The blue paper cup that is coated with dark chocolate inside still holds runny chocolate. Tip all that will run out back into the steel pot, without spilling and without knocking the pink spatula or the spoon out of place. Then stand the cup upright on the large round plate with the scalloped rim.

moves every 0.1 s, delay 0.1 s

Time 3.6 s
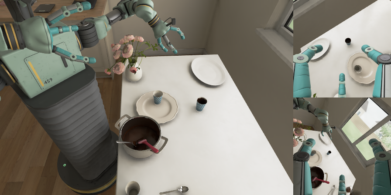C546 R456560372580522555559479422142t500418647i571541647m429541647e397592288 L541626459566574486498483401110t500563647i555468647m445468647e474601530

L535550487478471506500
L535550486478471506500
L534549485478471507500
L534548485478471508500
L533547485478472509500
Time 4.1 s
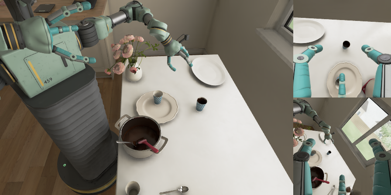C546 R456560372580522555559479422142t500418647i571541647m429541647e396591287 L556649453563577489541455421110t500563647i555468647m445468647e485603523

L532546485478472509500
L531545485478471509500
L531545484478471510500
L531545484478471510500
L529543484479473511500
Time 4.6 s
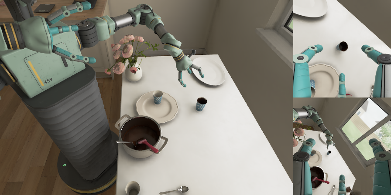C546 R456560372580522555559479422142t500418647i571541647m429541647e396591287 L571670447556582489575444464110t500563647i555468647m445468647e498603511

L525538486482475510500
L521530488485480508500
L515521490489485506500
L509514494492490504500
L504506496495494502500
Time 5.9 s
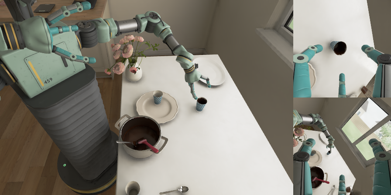C546 R456560372580522555559479422142t500418647i571541647m429541647e396591287 L582687440548586484588453508110t500563647i555468647m445468647e508608497

hold
hold
hold
L502509498t500496500i497502500m503502500
L506520497500500501500
L510533495501499501500i497502500m503502500
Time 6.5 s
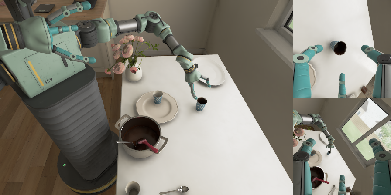C546 R456560372580522555559479422142t500418647i571541647m429541647e396591287 L582688440548586484588453508107t500561647i553469647m446469647e508608497

L513538495t500498500i497501500m503502500e514517470
L513542494501499501500t500500499i499500500m501501500e514519466
L514541495t500499500i497502500m503502500
L512537496500499500500t500495500i492505500m508504500
L510532497t500500501i501500500m499499500
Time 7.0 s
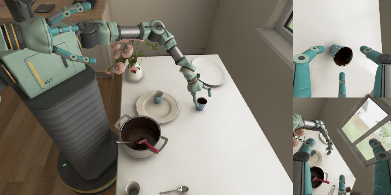C546 R456560372580522555559479422142t500418647i571541647m429541647e396591288 L588706438546588486589455508099t500559647i550471647m450472647e514615485

L507525498t500502500
L505517498
L502509499t500501499
hold
hold
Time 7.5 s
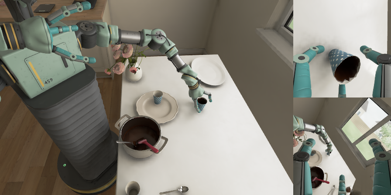C546 R456560372580522555559479422142t500418647i571541647m429541647e396591288 L592716437547587486588454509102t500559647i551471647m449470647e515623476

hold
Lt500494500i497501499m503502499
Lt500487500i491505499m509506499
Li490506500m510506500
Li489506500m511506500
Lt500495500i489506500m511506500
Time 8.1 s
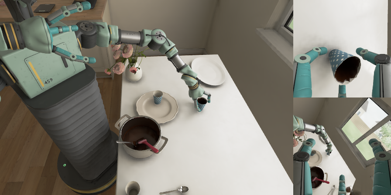C546 R456560372580522555559479422142t500418647i571541647m429541647e396591288 L591716437547587486588454509081t500547646i543475646m457476646e515623476

Lt500489500i490506500m510506500
Lt500489500i490506500m510506500
Lt500488500i490506500m510506500
Lt500495500i496502500m501500500
Lt500499499i496502498m505502498
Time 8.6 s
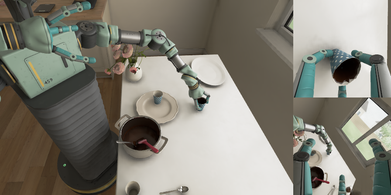C546 R456560372580522555559479422142t500418647i571541647m429541647e396591288 L591716437547587486588454509054t500534647i531483647m469483647e515623476

L499497500t500499499i492503497m509503497
L498490499500500500500i494503498m507503498
L497481499
L493469497500499501500
L488460495501498502500
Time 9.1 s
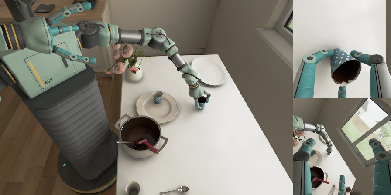C546 R456560372580522555559479422142t500418647i571541647m429541647e396591288 L591713437546587486589454509051t500533646i530484646m470484646e515621477

L479452490501497503500
L470449486502495505500
L461452481502493506500e498473512
L455457477502492507500e500477505
L450464475503491507500e502480499
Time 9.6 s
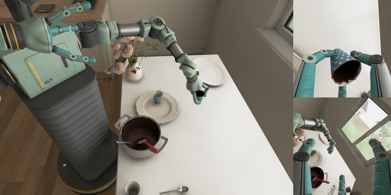C546 R456560372580522555559479422142t500418647i571541647m429541647e396591288 L580693432542590491590460514051t500533646i530485646m470484646e514610485

L447469473503491507500
L445475472503490506500
L444478471503490505500
L443481470504490505500
L442483469504490505500
